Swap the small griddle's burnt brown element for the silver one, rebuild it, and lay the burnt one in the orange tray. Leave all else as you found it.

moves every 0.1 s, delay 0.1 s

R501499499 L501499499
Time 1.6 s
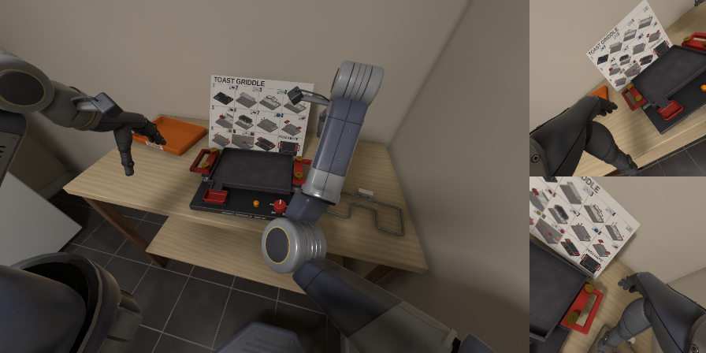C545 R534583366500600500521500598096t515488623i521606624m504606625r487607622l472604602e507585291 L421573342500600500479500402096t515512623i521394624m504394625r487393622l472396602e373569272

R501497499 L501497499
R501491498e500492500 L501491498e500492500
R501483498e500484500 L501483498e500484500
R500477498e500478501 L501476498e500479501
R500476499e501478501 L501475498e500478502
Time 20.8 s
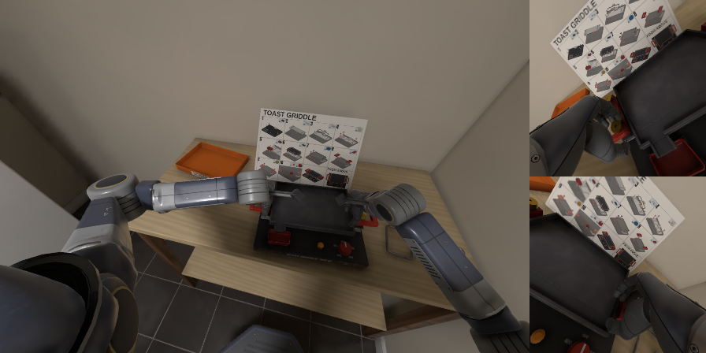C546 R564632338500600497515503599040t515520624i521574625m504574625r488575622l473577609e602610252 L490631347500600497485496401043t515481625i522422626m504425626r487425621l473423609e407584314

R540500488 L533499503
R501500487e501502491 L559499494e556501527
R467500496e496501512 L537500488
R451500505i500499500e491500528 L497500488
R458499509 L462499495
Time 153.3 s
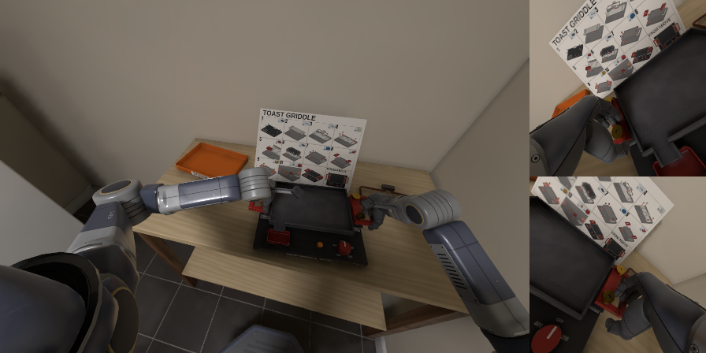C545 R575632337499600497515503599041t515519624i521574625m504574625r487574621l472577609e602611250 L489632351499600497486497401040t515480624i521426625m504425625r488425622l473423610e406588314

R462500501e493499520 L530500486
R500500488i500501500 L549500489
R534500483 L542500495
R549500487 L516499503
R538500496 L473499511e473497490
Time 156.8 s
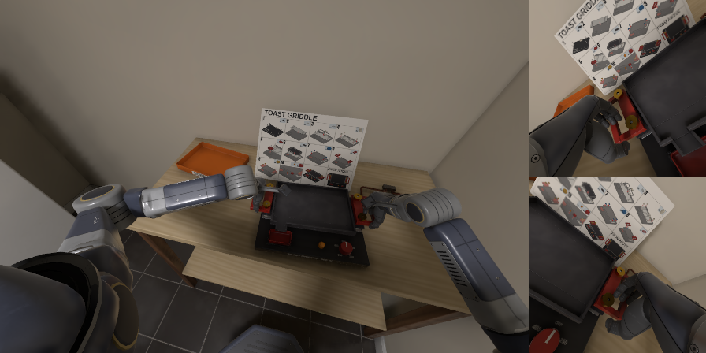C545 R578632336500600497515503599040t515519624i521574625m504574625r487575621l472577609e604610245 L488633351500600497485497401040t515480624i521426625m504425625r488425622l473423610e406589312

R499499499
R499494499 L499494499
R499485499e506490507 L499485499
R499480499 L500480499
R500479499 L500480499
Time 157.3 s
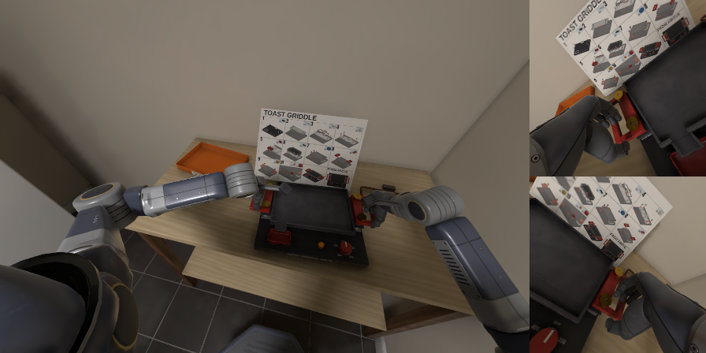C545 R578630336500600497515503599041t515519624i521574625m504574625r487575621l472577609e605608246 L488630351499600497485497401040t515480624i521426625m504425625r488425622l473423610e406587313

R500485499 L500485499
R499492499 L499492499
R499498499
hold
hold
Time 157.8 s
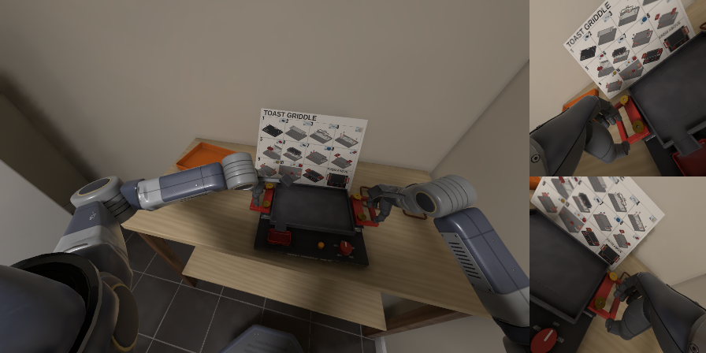C545 R578624336500600497515503599041t515519624i521574625m504574625r487575621l472577609e606605249 L487624351499600497485497401040t515480624i521426625m504425625r488425622l473423610e407585315

hold
L500500499
R500500499 L501500499
hold
hold
R500499499
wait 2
Rt500497501i499505501m500496498r500499500
Rt500488502i498515502m500483487r501488495l501494499
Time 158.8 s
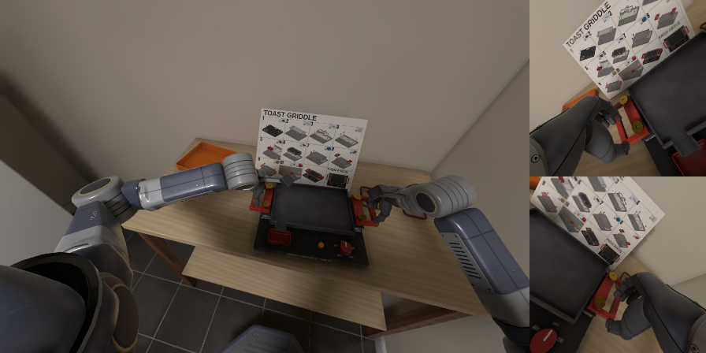C545 R578624336500600497515503599041t515519624i521574626m504574625r487575621l472577609e606606249 L488624351499600497485497401040t515480624i521426625m504425625r488425622l473423610e407585315

Rt500477501i496525500m501471467r501473479l504477491
Rt500474498i495525497m502475458r502467455l507462470
Rt500481496i496516496m502487464r502479456l505469457
Rt500490497m501498484r502492470l502487463
Rm500499494l500499479
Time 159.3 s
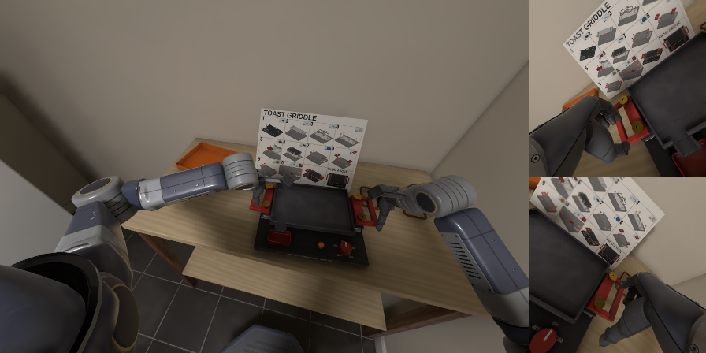C545 R578624336500600497515503599066t515492624i516603625m506544582r490540580l479540582e606606249 L488624351499600497485497401040t515480624i521426625m504425625r488425622l473423610e407585315

Rm500500497r500500498
Rr500501496l501500496
R501500500t500508502i500497501 L499499499
R509500506500501500500t500516501i500488500 L499491499
R518499514501502500500t500516498i500489500 L497480498
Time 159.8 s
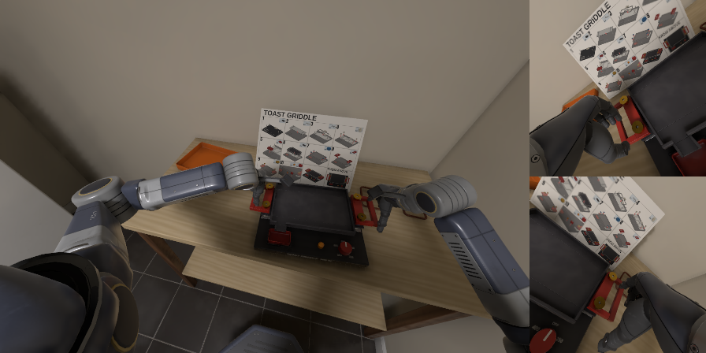C545 R578624337500600497515503599069t515489623i515601625m506543575r490540567l479539560e606606249 L488624351499600497485497401040t515480624i521426625m504425625r488425622l473423610e407585315

R528499522501503500500t500512495i500491497 L489473497
R535499527502503500500t501510489i500490486e505488511 L479470495500499500500e485485495
R538498529502503499500t501511485i501488483e505486513 L469477492500497500500e476489487
R539498530502504499500t501511487i501490485e503487516 L461487490501496500500e471497478
R538499531503504499500t501512492i501491493e502487518 L457494490501496500500e468503471
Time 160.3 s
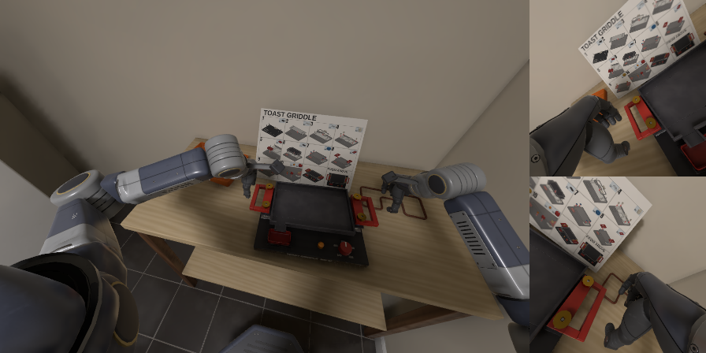C545 R596624351500600498520502598032t516514611i516579611m506543575r490540567l479539559e608599256 L477611349499600497488497401040t515480624i521426625m504425625r488425622l473423610e397579309

R538499531503504499500t501510497i501490498 L456498490501496500500e468505466
R538500531502504499500t501508499i501494500 L457500490500496500500e470506463
R538502530502503499500t500501499i500499499m500500499r500500499 L457500490500497500500e473507459
R534514527503503499500t499496500i500498500 L457500490501497500500e475506456
R527527522t500503500i500496500 L457500490501496500500
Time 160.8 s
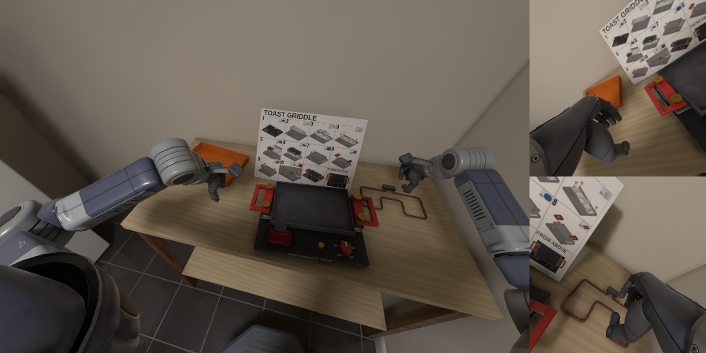C545 R617625369500600502527498596017t517525606i517570607m506544574r490540566l479539559e607592267 L454610343500600499495499400040t515480624i521426625m504425625r488425622l473423610e381583287

R516539513501502499500t500499500i501497500 L458500489500496500500
R507544505501501499500t500501500i500499500 L460499490500497500500
R501539501t501503500i500498500m500500501 L469499492501497500500
R500527499i500498501 L479499495
R500515499t501504500 L488500497
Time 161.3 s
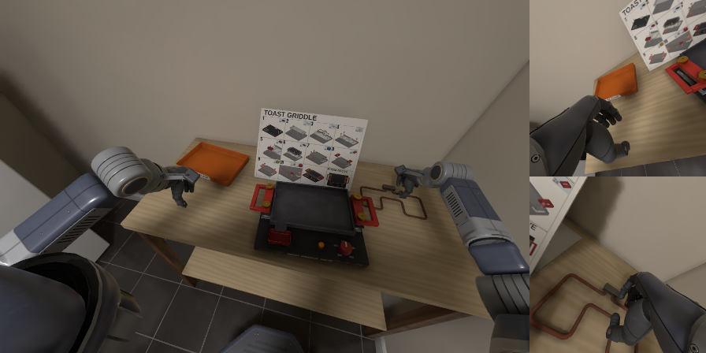C545 R623645374501600503529497596014t517526606i517566607m506543574r490540566l479539559e602597270 L434610339501600500501500400040t515480624i521426625m504425625r488425622l473423610e375587266

R500507499t500502499i500497499m500500499 L494500498e499495496
Rt500501500i500500499m500501500 L498500499e500495501
Ri500498499
Ri500501501m500500501
hold
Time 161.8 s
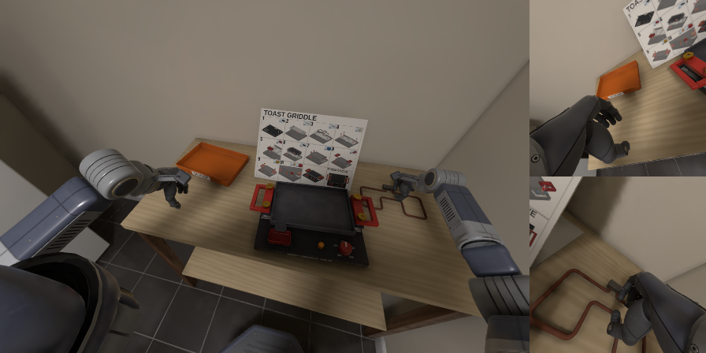C545 R623648374501600503529496596010t518529606i518564607m506544574r490540566l479539559e602598270 L431610339500600500501500400040t515480624i521426625m504425625r488425622l473423610e375586264

R500501499
R500508499
R500516500500498501500
R500519500
R500518499
R499515499
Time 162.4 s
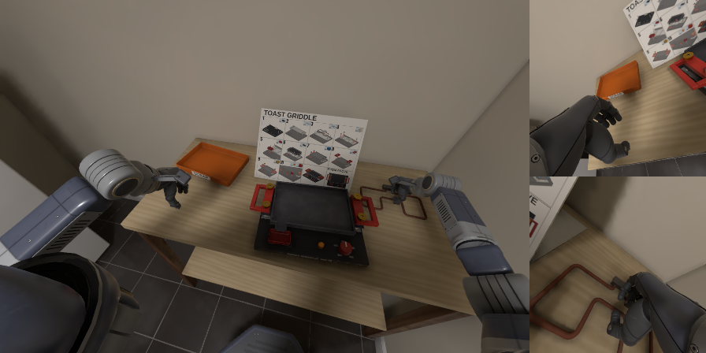C545 R624654374500600503527497596010t518529606i518565608m506543575r490540566l479539559e600599271 L431610339500600500501500400040t515480624i521426625m504425625r488425622l473423610e375586264

R500511498
R499505498
R500501499
R500501499
hold
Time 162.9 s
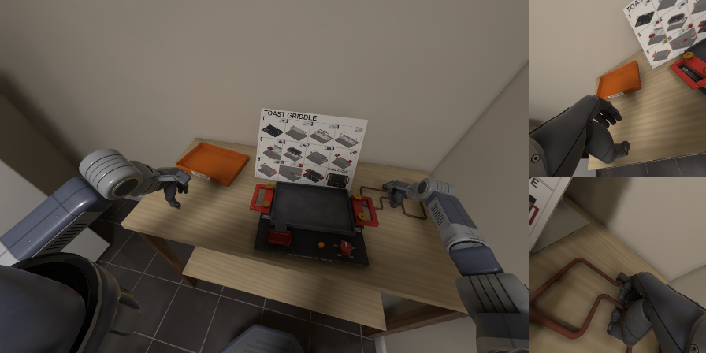C545 R624659375500600503527497596010t517529606i518565608m506543575r490540566l479539559e598601272 L431610339500600500501500400040t515480624i521426625m504425625r488425622l473423610e375586264

Rt500503501i500497500
Rt500505500i500495500
hold
Rt500503500i500495500
Ri501495500
Rt500501500
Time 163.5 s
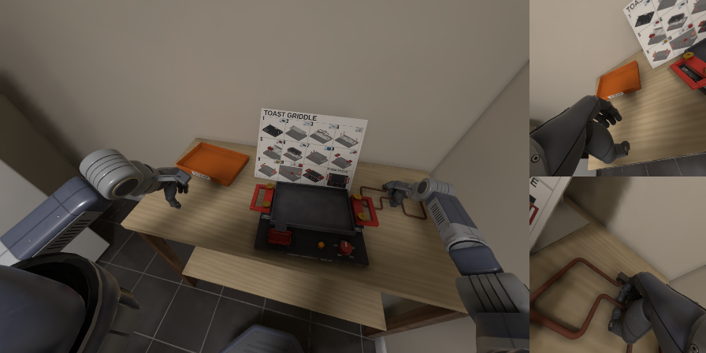C545 R624659375500600503527497596003t517533606i518560608m506543575r490540566l479539559e598601272 L431610339500600500501500400040t515480624i521426625m504425625r488425622l473423610e375586264

Rt500502500i500495500
Rt500503500i500501500
Rt500503500
Rt500499500i500500501
Rt501506497i501492497m500500498r500500499l500500499
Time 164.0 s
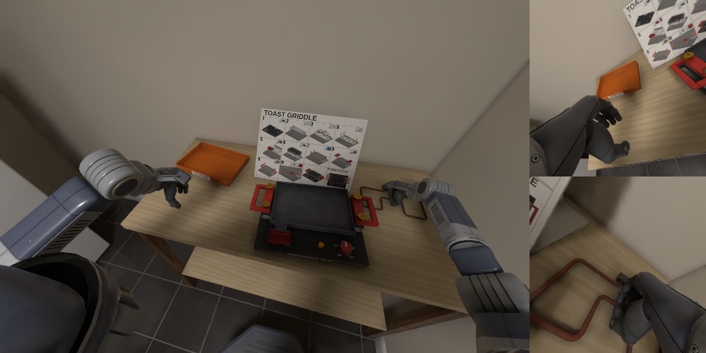C545 R624659375500600503527497596000t517536606i519557607m506543575r490540566l479539559e598601272 L431610339500600500501500400040t515480624i521426625m504425625r488425622l473423610e375586264

Rt502514492i503484491m500500497r500500497l500500498
R500500499t503520487i504480486m500500497l500500497
R500495498m500500497r500500497
R500488498t503521487i505480486m500500497r500500497l501501497e505494499
R500478499t503521486i504480485m500500497e508491498
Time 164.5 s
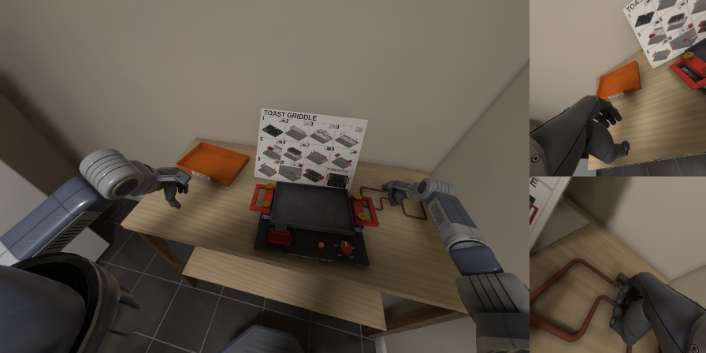C545 R623658374500600503527497596000t518537606i519555608m506543571r490540563l479539556e598601272 L431610339500600500501500400040t515480624i521426625m504425625r488425622l473423610e375586264

R500470499m500500497r500500497l501501498
R499459499m500500497r500500497l500500498
R499449499
R497447497m500500497r499501497l500500498
R493449494e511482498
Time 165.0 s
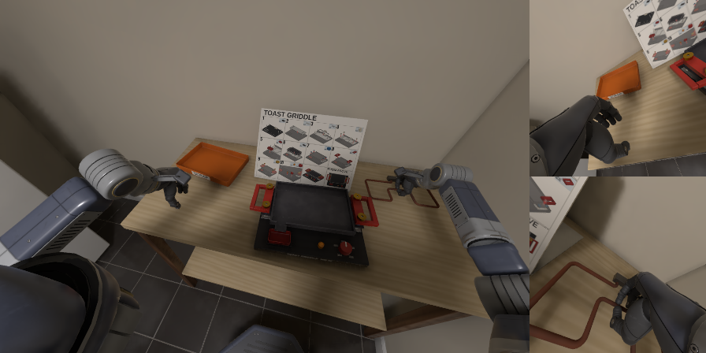C545 R623637374501600503527497596000t517537606i519555608m506544566r491540559l479540553e604594270 L431610339500600500501500400040t515480624i521426625m504425625r488425622l473423610e375586264

R483458485500502500500
R472470475500503500500m500501498r500501499l500501499
R464485468500504500500
R460495465500504500500
R459499464499504500500m500501499r500502499l500501500e500516479
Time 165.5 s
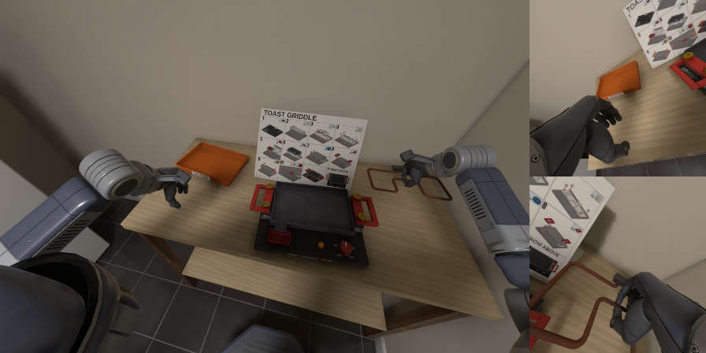C545 R610621363502600504532496595000t517537606i519555608m506544563r490541556l478541551e608596260 L431610339500600500501500400040t515480624i521426625m504425625r488425622l473423610e375586264

R459500465499504501500e499514482
R460501465499504501500e496515485
R460501465500504500500e495514488
R459500464500504500500
R459500464499504501500
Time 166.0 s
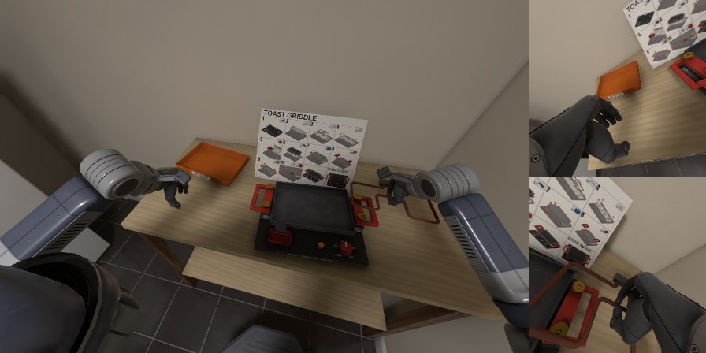C545 R588621344502600504539495592000t517537606i519555608m506545563r490543556l478542551e607604251 L431610339500600500501500400040t515480624i521426625m504425625r488425622l473423610e375586264

R459500465499504501500
R461500466499504500500e492510500
R468500472499503500500e495507502
R478501480499502501500e495505504
R487501488e497503504
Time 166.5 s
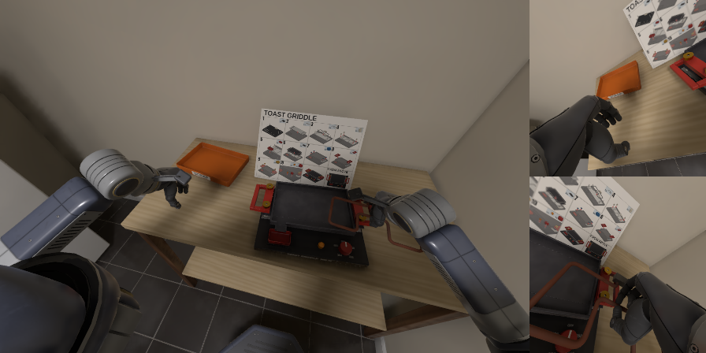C545 R569621327502600504546496589000t517537606i519555608m506545563r490543556l478542551e603610251 L432610339500600500501500400040t515480624i521426625m504425625r488425622l473423610e375586265

R494500494e498501503
R498499498500500500500e499500502
Re499499501
hold
R500500499
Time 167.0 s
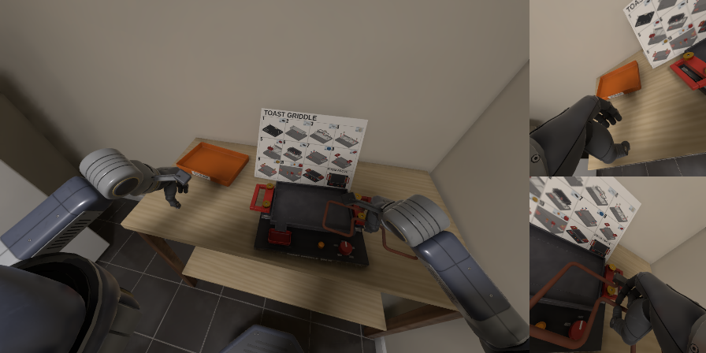C545 R567621325501600503546496589000t517537606i519555608m506545563r490543556l478542551e602610251 L431610339500600500501500400040t515480624i521426625m504425625r488425622l473423610e375586264

hold
B503505507
B508514520
B514525534
B519535547
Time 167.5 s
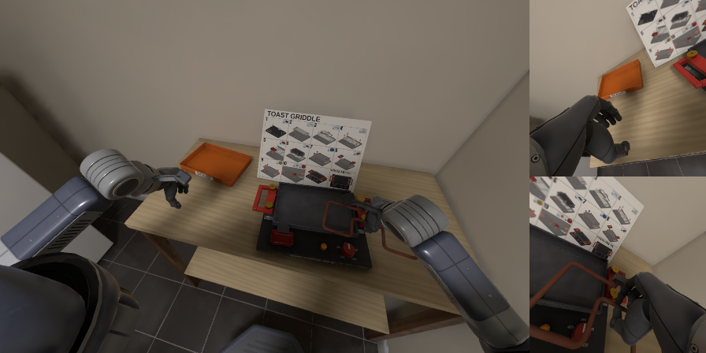C545 R566622325501600504546496589000t517537606i519555608m506545563r490543556l478542551e600610253 L431609339500600500501500400040t515480624i521426625m504425625r488425622l473423610e373586266

B523543558
B525549566
L499499498500500500500 B526552570
B527553572
B526551570
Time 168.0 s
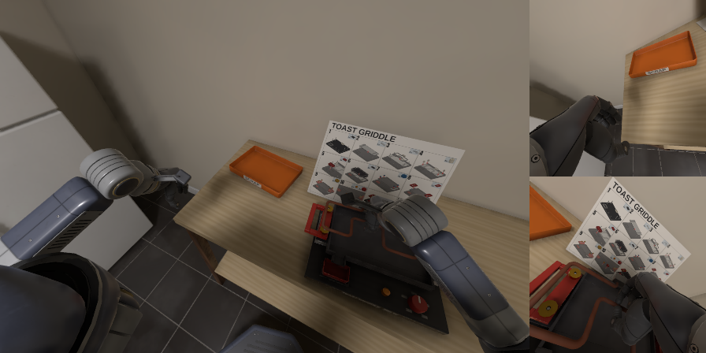C546 R567622325501600503546497589000t517537606i519555608m506545563r490543556l478542551e602610251 L431610339500600500501500400040t515480624i521426625m504425625r488425622l473423610e375586264

B524548565
B522542557
L501499497 B518534547
B513524534
B508514519
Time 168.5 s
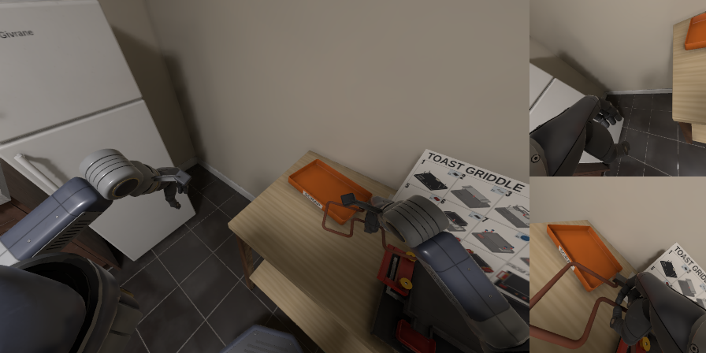C546 R567621324502600503546497589000t517537606i519555608m506545563r490543556l478542551e604610250 L432610338500600500501500400040t515480624i521426625m504425625r488425622l473423610e376586263

hold
hold
hold
hold
hold
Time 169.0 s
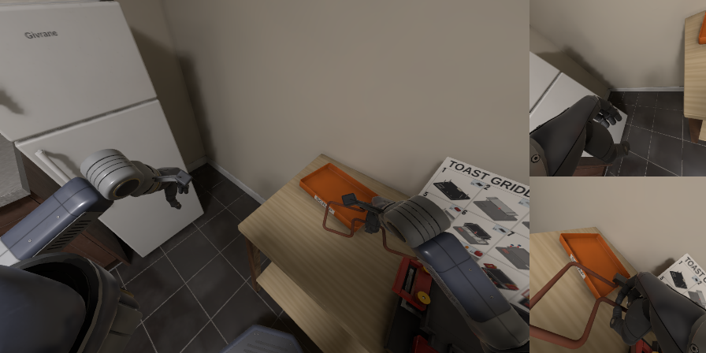C545 R567621325501600503546497589000t517537606i519555608m506545563r490543556l478542551e601610252 L431610339500600500501500400040t515480624i521426625m504425625r488425622l473423610e374586265

hold
hold
hold
hold
hold
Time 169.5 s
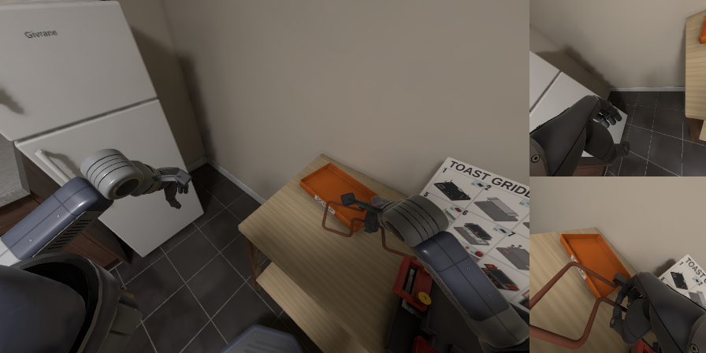C545 R567621325501600503546497589000t517537606i519555608m506545563r490543556l478542551e602610251 L432610339500600500501500400040t515480624i521426625m504425625r488425622l473423610e375586265

R501500514500503500500
R503500530500507500500
R505500543500511500500
R506501551500513500500e491484541
R506501554501513500500e489481542
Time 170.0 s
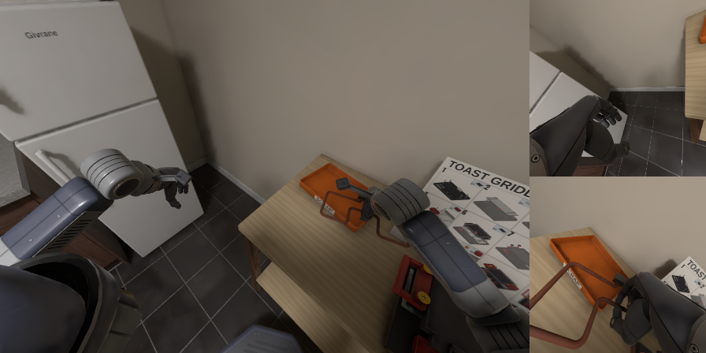C545 R568622339502600502557497582000t517537606i519555608m506545562r490543556l478542551e599605266 L432610339500600500501500400040t515480624i521426625m504425625r488425622l473423610e375586265

R507500554501513500500e485480541
R507500554501513500500t505521486i505480483e480480541
R506502554501513499500e477479539
R506512549501513499500e474483534
R505522542501511500500e473489526
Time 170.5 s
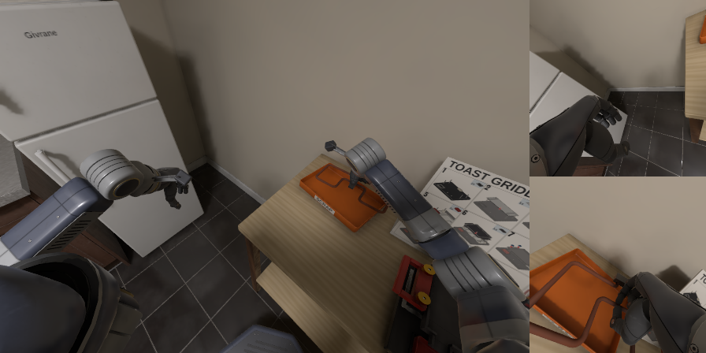C545 R571624367502600501573497568000t517537606i519555608m506545562r490543556l478542551e591596284 L431610339500600500501500400040t515480624i521426625m504425625r488425622l473423610e375586264

R504526525501507500500e481498514
R503524509e491505503
R502516501
R501506499
R501501499
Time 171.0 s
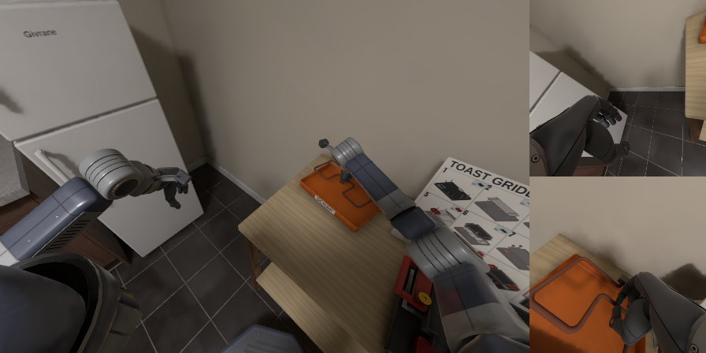C545 R573635379502600501580497559000t518537606i519554608m506545562r490543556l478542551e582595290 L431610338500600500501500400040t515480624i521426625m504425625r488425622l473423610e375586264

hold
hold
hold
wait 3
R501498498
hold
